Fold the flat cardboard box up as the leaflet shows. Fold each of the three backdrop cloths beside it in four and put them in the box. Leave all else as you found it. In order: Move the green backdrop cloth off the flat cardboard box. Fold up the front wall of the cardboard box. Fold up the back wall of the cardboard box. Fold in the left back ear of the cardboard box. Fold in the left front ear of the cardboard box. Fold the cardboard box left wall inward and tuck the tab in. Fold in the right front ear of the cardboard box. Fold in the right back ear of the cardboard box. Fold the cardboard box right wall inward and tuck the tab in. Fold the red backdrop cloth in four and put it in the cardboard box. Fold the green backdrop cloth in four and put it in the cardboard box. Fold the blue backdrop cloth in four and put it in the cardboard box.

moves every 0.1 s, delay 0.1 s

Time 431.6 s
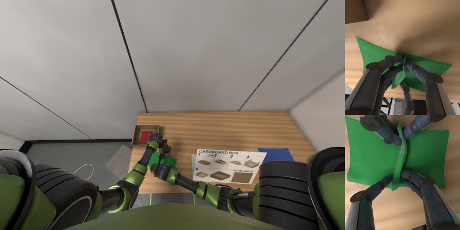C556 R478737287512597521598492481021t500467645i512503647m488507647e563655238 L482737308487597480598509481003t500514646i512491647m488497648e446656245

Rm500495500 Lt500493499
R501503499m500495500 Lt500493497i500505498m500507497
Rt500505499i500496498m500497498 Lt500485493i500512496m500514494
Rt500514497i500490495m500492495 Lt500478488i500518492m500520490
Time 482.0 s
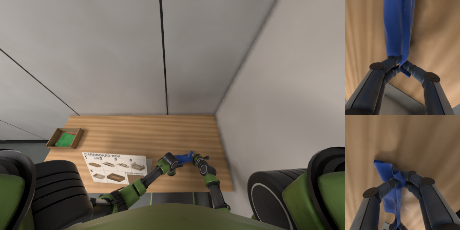C556 R543741301493598518535519408000t500489644i512502646m488501646e557646200 L495741292492593536516537409000t500508645i512497647m488497647e436655233

R503515482 L502515483
R503515483 L503515483
R503513485 L502513485
R502510489 L502510488
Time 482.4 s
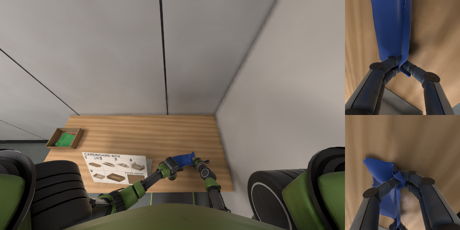C556 R544747294493598518535519408000t500489644i512502646m488501646e556645198 L496746286492593536516537409000t500508645i512497647m488497647e434655234

R501506493
hold
hold
hold
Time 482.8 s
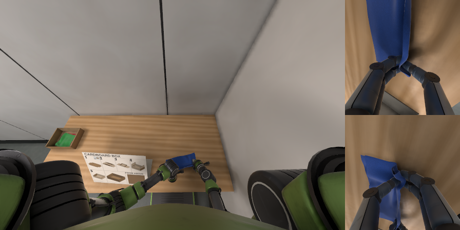C556 R544748293493598518535519408000t500489644i512502646m488501646e556645198 L496748284493593536516537408000t500508645i512497647m488497647e434655234

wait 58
Rm500483491 Lm500517491
Rt500515493i500490494m500490494 Lt500485493i500511494m500510494
Rt500504498i500503498m500503498 Lt500498498i500498498m500498498
Rt500496501i500512500m500512500 Lt500507501i500490500m500489500
Rt500493502i500513501m500514501 Lt500509501i500489500m500488500
Rt500492502i500512501m500514501 Lt500510502i500490501m500489501
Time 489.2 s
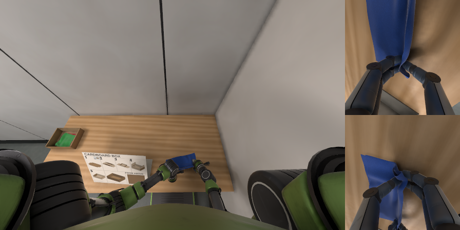C556 R544748293493598518535519408006t500487645i512510646m488510646e556645198 L496748284493593536516537408005t500512645i512490646m488489646e434655234

Rt500496501i500505501m500506501 Lt500505500i500495500m500495500
Rt500499500m500501500 Lt500501500m500499500
R500500499i500499500 L500500499
R501500494 L501500495
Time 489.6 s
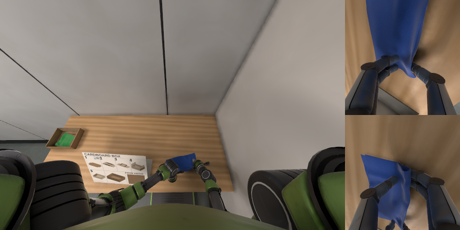C556 R544748293493598518535519408015t500483646i512516647m488516647e556645198 L496748284493593536516537408015t500516645i512485646m488485646e434655234

R501499489 L502500490501500499500
R502499486 L502500486
R502499484 L503500484
R502499484 L503500484500501499500
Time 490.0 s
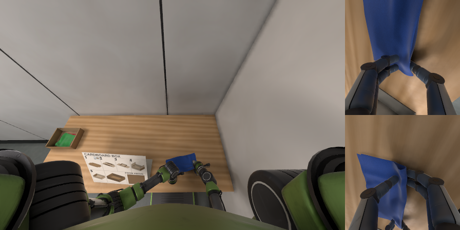C556 R545748289493598518535519408015t500484646i512515647m488515647e555643195 L497748280493593537517538409014t500516646i512485646m488485646e432655233

R502499484 L503500484
R502500484 L503500485
R503500485 L503500485
R502500489 L502500489
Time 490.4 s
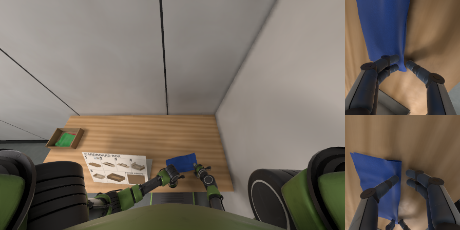C556 R546748284493598518535519408015t500484646i512515647m488515647e553641192 L498748276494593537516538409014t500516645i512485646m488485646e430654233

hold
R500500498
hold
hold
hold
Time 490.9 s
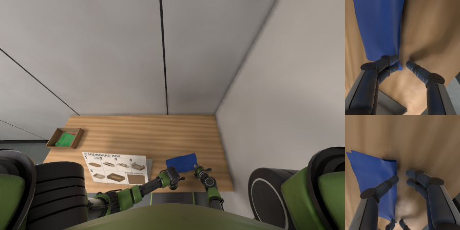C556 R546748282493598518535519408015t500484646i512515647m488515647e551641191 L499748274494593537516537409014t500516645i512485646m488485646e429654234

hold
R500497498t500491500i500508500m500508500 L500497498t500509500i500492500m500491500
R500494497499499500500t500480499i500517500m500516500 L500494497498499500500t500517500i500483500m500483500
R500489495499498500500t500476499i500522500m500522500 L500489495497498499500t500522500i500478500m500478500
R500485495498497500500t500484500 L499485496495496499500
R499482496498496499500t500493500 L499482497494494499500i500491500
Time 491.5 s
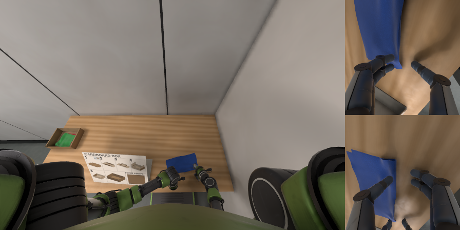C556 R546746281493598517536519409051t500464645i512532647m488532647e549639189 L499746273494594535517535408049t500534646i512468647m488468647e428654233

R499481498498495499500 L500480500494493499500t500503500
R498481499498493499500m500501500 L500480503494491498500
R497481499498493499500t500501500 L500481506494489498500
R497484499498493499500 L500484507495490499500
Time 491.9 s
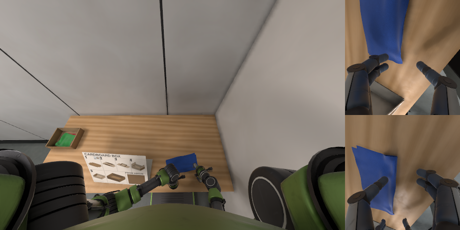C556 R546740281493599515542516411061t500460645i512538647m488538647e547637187 L499740273493596528526529408060t500539646i512463647m488462646e428654231

R497487500498494499500 L500488507496492499500
L500492505
R499496500 L500496503499497500500
hold
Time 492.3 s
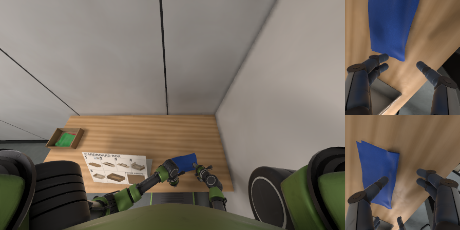C556 R545736280493599512547514413060t500461645i512538647m488538647e548637186 L498736275492597523534524409060t500539646i512463647m488462646e429654231

hold
hold
R499499499500497500500 L500499505499496500500
R499499498500493499500 L501498512498492500500
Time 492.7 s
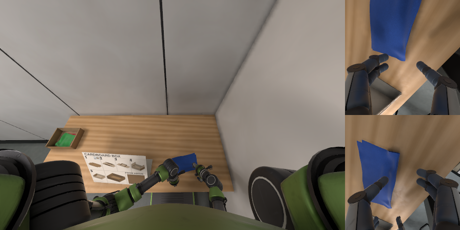C556 R545736280493599512548514414060t500461645i512538647m488538647e547637186 L498736275492597523535524410060t500539646i512463647m488462646e429654231

R499498496500488498500 L502498521497487500500
R498498495500484497500 L503497528496482501500
R496498495500482496500 L504498531496479501500
R495499495500481496500 L505498532495478501500
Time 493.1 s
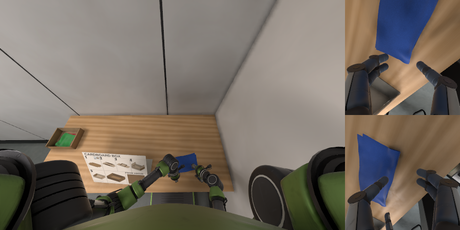C556 R544735279494599511559513420060t500461645i512538647m488538647e545637187 L499735281488598518548521415060t500539646i512463647m488462646e433655232

R494499496500480496500 L506498531495478500500
R494499497500480496500 L506498530495478500500
R492499498501480495500 L506499528496478500500
R492500499501480495500 L507499525496478500500
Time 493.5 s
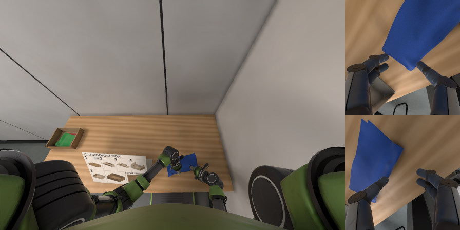C556 R542735278497599511577509437060t500461645i512538647m488538647e547638187 L501735292484598508570516430060t500539646i512463647m488462646e442656238

R491500499501480496500 L507500522495478500500
R491500499501480496500 L509500521495477499500
R489500500502481496500 L510501520495477499500
R487501501502481495500 L511502519495478499500
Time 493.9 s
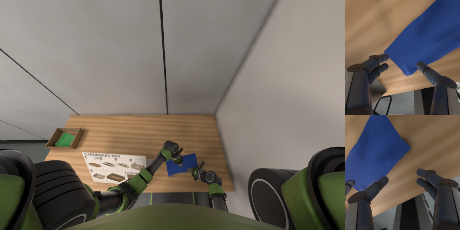C556 R539735277500599512590506456060t500461645i512538647m488538647e553639188 L504735299484599498585513449060t500539646i512463647m488462646e446656243

R486502503502480495500 L513503518495478498500
R484504504502480495500 L515505517495478498500
R482506505503480495500 L516506516495478498500
R480507506503480495500 L516508515495478498500
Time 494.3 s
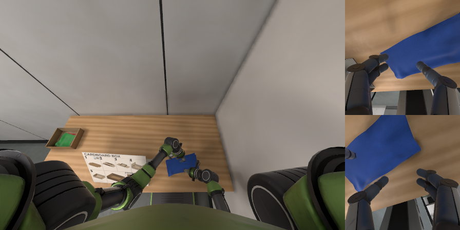C556 R535736279503599515597501477060t500461645i512538647m488538647e564641192 L508736305487599488595509471060t500539646i512463647m488462646e450655249

R479508508503480496500 L516509513496478497500
R478509509503480496500 L516510511496478497500
R478511510504480497500 L515511508497478498500
R479513510504480498500 L514512505497478499500
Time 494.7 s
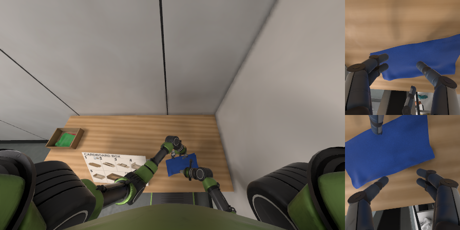C556 R528739282504598519600496499060t500461645i512538647m488538647e571644200 L514740308494598481600505495060t500539646i512463647m488462646e453655253

R481517512503482500500 L512515500497478499500
R483519512503484500500 L509518495498480499500
R488519509502489501500 L506520494499485499500
R493517505501493500500 L502518496
